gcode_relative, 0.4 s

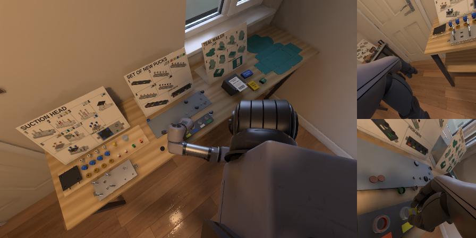R 215 -393 51, -24 0 -97, -1 -100 1, 15, tips 15 31 124, 22 60 126, 5 62 126, -12 42 58, -27 39 53. L 320 310 187, 0 0 -100, -100 0 0, 96, tips 15 12 123, 26 -105 124, 5 -106 125, -16 -106 122, -40 -102 103. Base. Camera 176 -61 865, 11 -43 -89, -97 -25 0

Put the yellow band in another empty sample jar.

T1 G91 G1 X4.7 Y-0.8 Z-11.8 A0.1 B-0.5 C0.0 S0.4
